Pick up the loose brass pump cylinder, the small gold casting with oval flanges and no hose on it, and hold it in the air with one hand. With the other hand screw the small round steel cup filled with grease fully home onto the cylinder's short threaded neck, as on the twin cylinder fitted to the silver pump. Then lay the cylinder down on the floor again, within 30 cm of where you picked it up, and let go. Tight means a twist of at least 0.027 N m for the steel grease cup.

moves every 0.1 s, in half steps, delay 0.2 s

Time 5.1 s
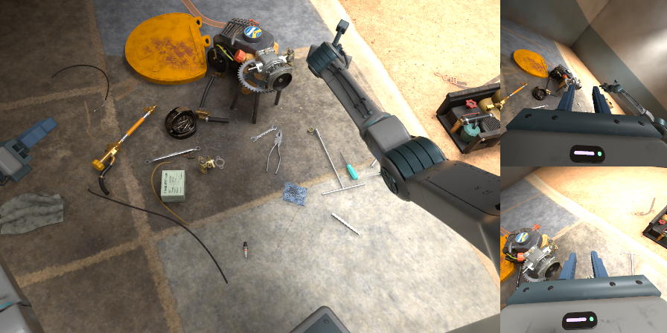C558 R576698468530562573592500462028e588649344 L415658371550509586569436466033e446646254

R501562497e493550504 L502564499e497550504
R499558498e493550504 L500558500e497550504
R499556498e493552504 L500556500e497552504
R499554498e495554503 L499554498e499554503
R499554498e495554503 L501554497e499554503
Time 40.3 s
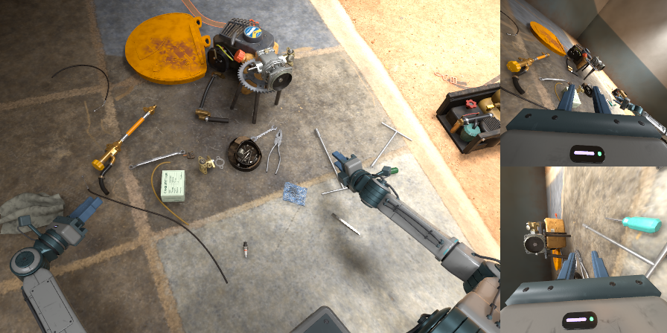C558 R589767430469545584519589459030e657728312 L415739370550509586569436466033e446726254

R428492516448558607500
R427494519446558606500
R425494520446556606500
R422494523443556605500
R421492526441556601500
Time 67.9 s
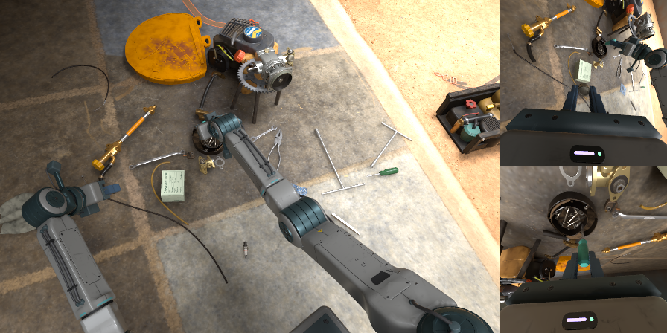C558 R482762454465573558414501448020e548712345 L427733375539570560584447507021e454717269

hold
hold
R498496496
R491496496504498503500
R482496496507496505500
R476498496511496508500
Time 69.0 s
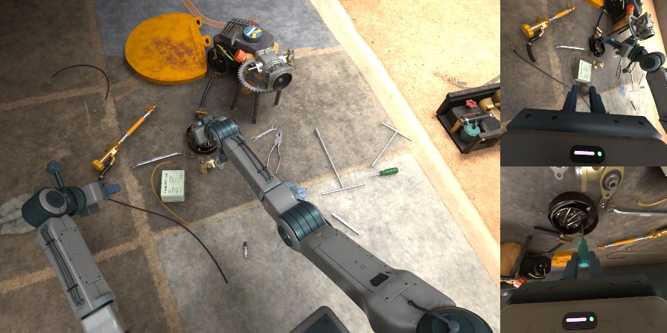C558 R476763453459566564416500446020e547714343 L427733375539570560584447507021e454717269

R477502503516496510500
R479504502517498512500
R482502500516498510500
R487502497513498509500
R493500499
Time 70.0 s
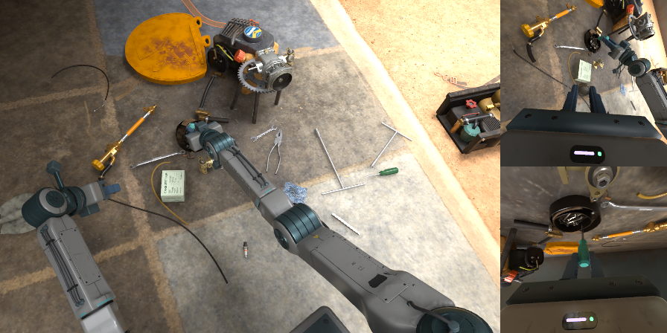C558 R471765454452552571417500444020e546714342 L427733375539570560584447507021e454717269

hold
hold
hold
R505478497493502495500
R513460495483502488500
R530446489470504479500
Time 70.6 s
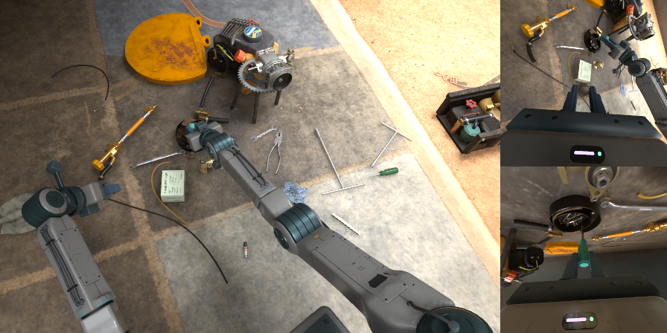C558 R471765454453553571417500444020e546714342 L427734375539570560584447507021e454717269

R548444480461504475500
R564456468458506474500
R574474460461506475500
R563504466470504481500
R542528477480502488500
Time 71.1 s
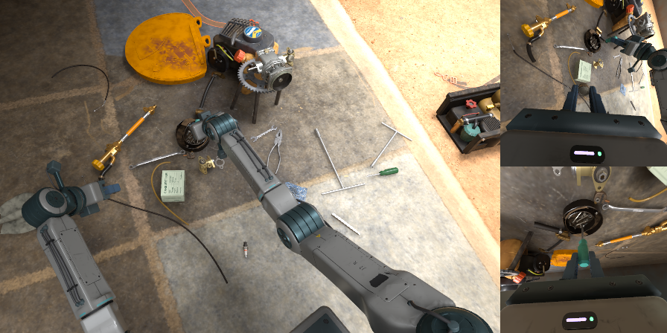C558 R480756450464574557415500447020e549715342 L427733375539570560584447507021e454717269

R521538489489502492500
R508532498
R501518502
R496508504
R488502508
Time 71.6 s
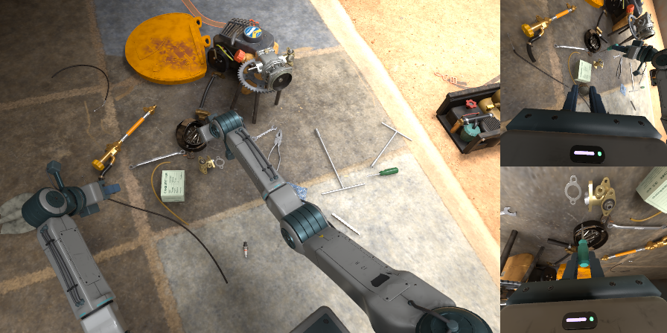C558 R485762447470581550414500448020e550716343 L427733375539570560584447507021e454717269

R481498512500498500500
R477496512504498503500
R478496509507498505500
R479496506513498507500
R479498504513498509500
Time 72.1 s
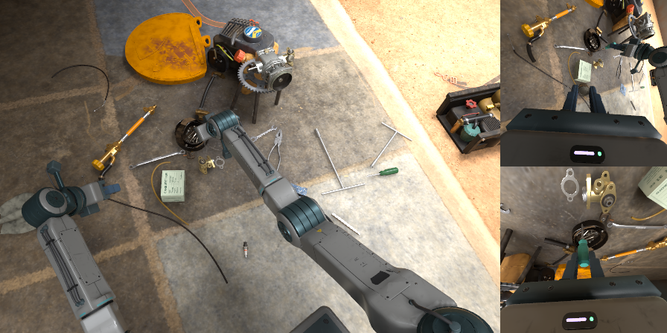C558 R481763449469580551415500448020e547710345 L427733375539570560584447507021e454717269

R479498504514498511500
R482498505514498511500
R484498504513498507500
R489498501509498504500
R494498501
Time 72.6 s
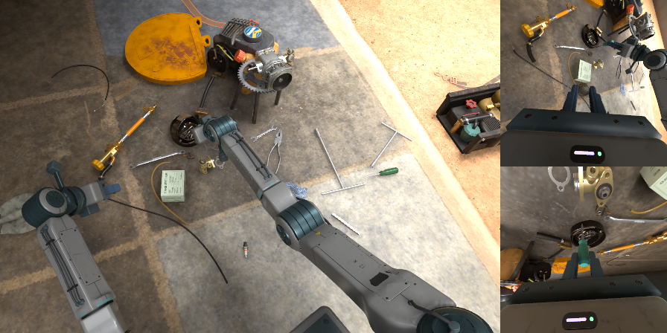C558 R477763450463573558416500446020e547713343 L427733375539570560584447507021e454717269

R498498501504500503500
hold
hold
hold
hold
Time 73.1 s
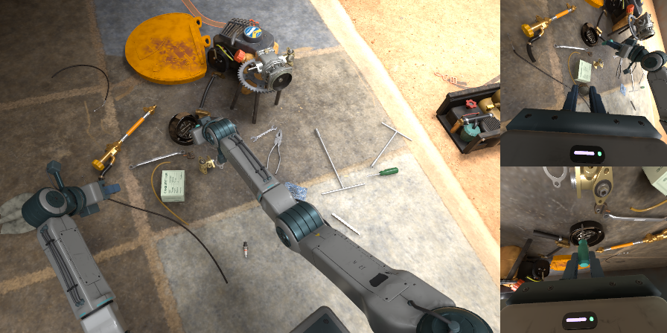C558 R477763450462571559416500446020e547714343 L427733375539570560584447507021e454717269

hold
hold
R496494500
R490496503503498501500
R484498504507498505500
R480500501513498507500
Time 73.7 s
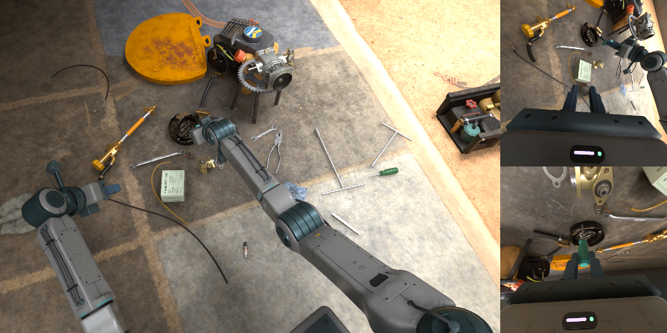C558 R476763451462571559416500446020e546713343 L427733375539570560584447507021e454717269

R478502500517498512500
R477502498520498512500
R481502498517498512500
R487500496513498509500
R487486488501498502500
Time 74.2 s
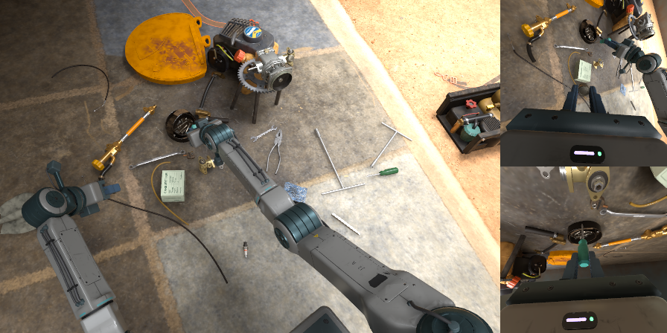C558 R472764451457563565417500445020e546715341 L427733375539570560584447507021e454717269

R488474477489496492500
R485466465479496486500
R483468457476494483500
R480480456479494486500
R481492458486496489500
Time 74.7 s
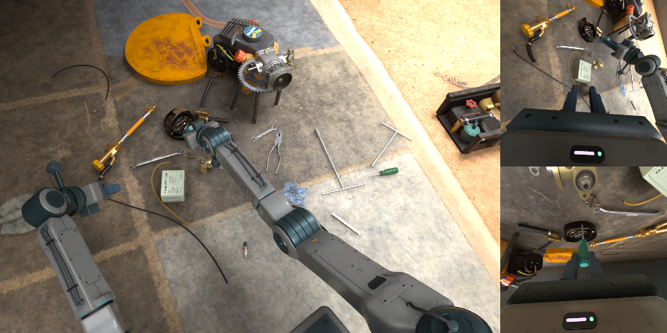C558 R469762447457566562418500443020e544715340 L427733375539570560584447507021e454717269

R482500464491496491500
R486502471493498495500
R491502482
hold
hold
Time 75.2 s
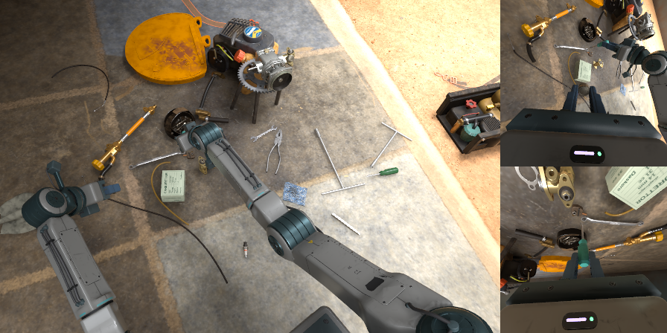C558 R466761440461574554419500441020e541715338 L427733375539570560584447507021e454717269

hold
hold
R500502500
R498510501
R499516503
R499518503
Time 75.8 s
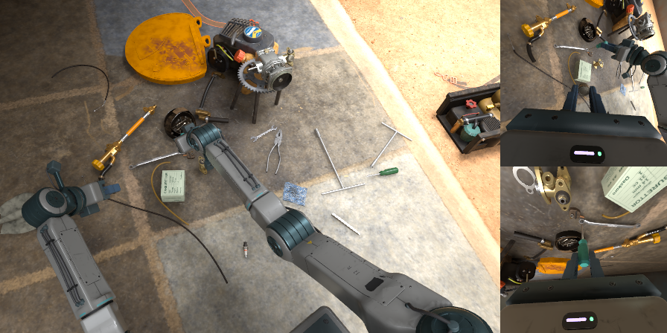C558 R465762440461575554419500441020e541715338 L427733375539570560584447507021e454717269

R499514503
R499510503
R507504505
R516500510
R529498512
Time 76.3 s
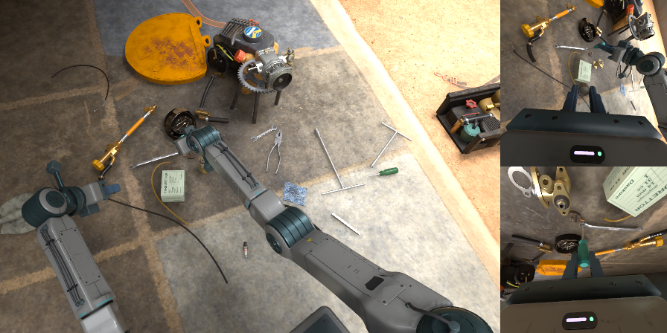C558 R465765440461575554419500441020e541713339 L427733375539570560584447507021e454717269

R538498514
R543496514
R541496515
R538494512502500499500
R537496511
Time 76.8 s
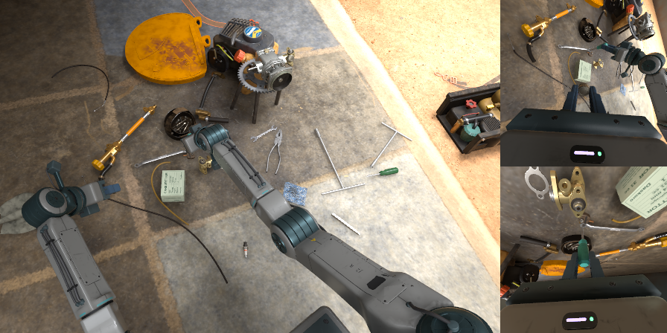C558 R472765443460575553419500441020e545716340 L427733375539570560584447507021e454717269

R531496509
R526496507
R521496505
R516498505
hold
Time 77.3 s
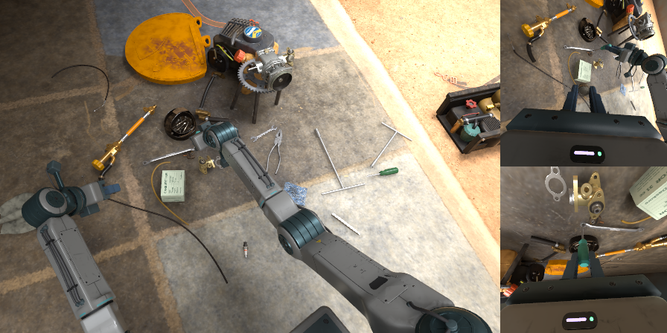C558 R478765445461574554419500441020e549719340 L427733375539570560584447507021e454717269

R505496502
hold
hold
hold
R504466494
R512438492502498499500
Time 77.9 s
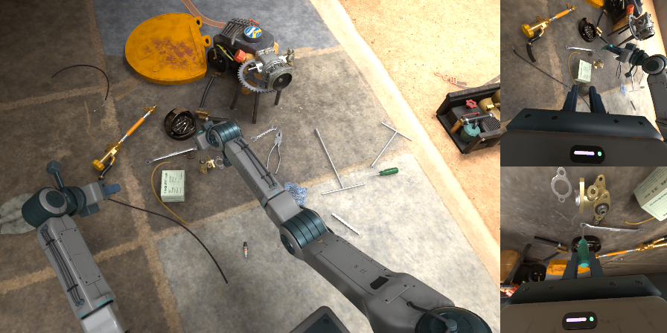C558 R479766446461574554419500441020e550719340 L427733375539570560584447507021e454717269

R546422506514494493500
R585428527526488485500
R624452543541482475500
R646470550551478468500
R658484542557472458500
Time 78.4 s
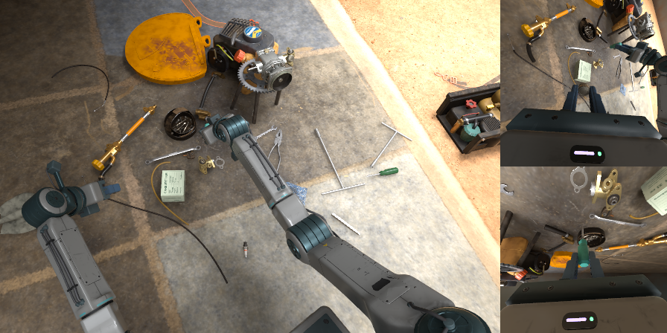C558 R490754448463571560423513437020e558726339 L427733375539570560584447507021e454717269

R663494530561468452500
R665502509562464442500
R663512490561460434500
R659522469560456427500
R652530455559454421500
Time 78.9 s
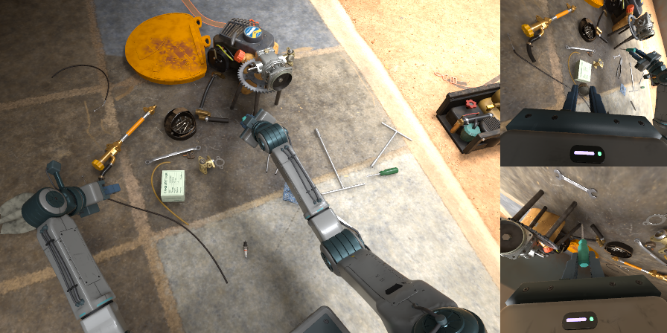C558 R522754453468554578451561438020e584739333 L427733375539570560584447507021e454717269

R649534445556454416500
R647534442553454410500
R650530442549452406500
R652528446545452403500
R655526451544452400500
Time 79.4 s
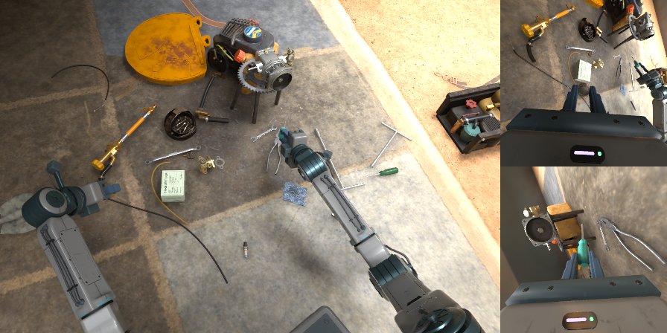C558 R553761443470541586515591462020e618746320 L427733375539570560584447507021e454717269

R655528456541452399500
R652532459535452400500
R647536462529454402500
R639536464523456408500
R630536464519460414500
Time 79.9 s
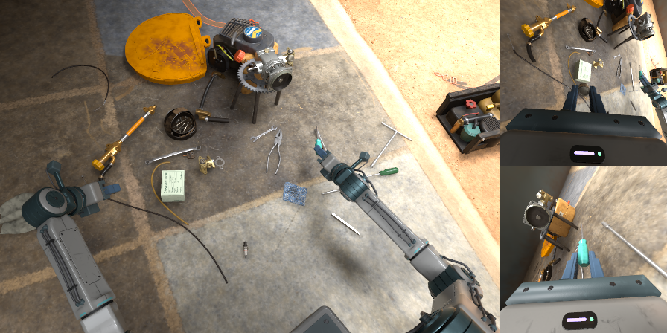C558 R583768434468540586578562500020e651733312 L427733375539570560584447507021e454717269

R617536466515462423500
R605536469512464431500
R588540474509470442500
R571546480506476454500
R545552486504484471500
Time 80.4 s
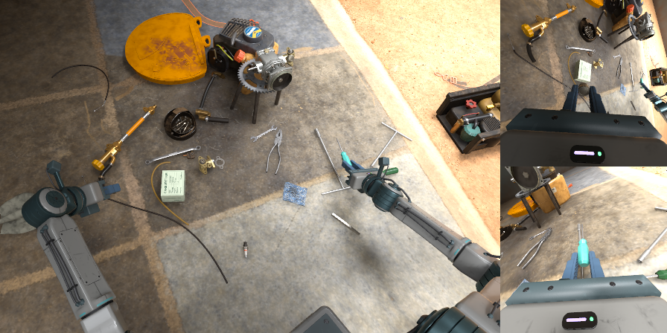C558 R607776427469547582595513528020e668717310 L427733375539570560584447507021e454717269

R525554492
R509548496
R502538499501500497500
R499524498
hold
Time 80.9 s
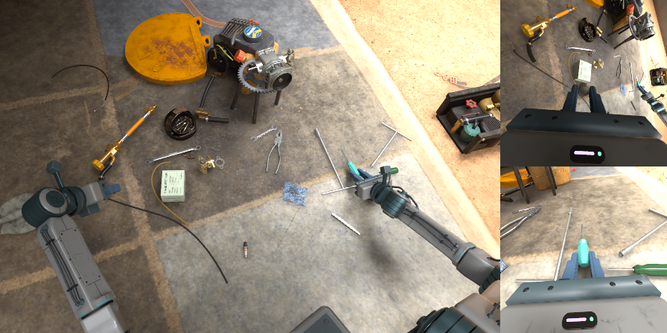C558 R612786426469550581594500535020e666721307 L427733375539570560584447507021e454717269

hold
hold
R500496500
hold
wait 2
R502496499500500500535
